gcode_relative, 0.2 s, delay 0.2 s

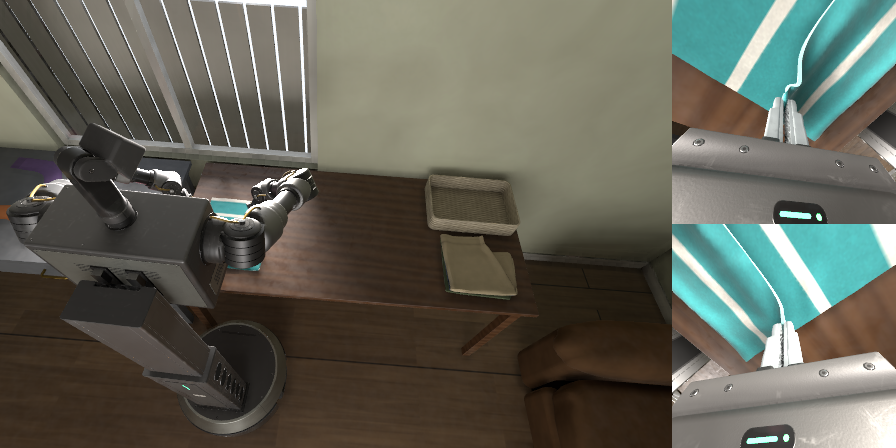R 446 -132 60, -14 17 -97, 87 -44 -20, 3. L 435 135 55, -15 -17 -98, -87 -45 21, 4. Base. Camera -369 -508 1408, 57 3 -82, 10 -99 4

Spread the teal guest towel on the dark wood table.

T1 G91 G1 X5.9 Y0.4 Z-8.1 A-0.6 B0.0 C-1.2 S0.0
T2 G91 G1 X5.1 Y-0.1 Z-7.5 A0.6 B0.4 C1.1 S0.0
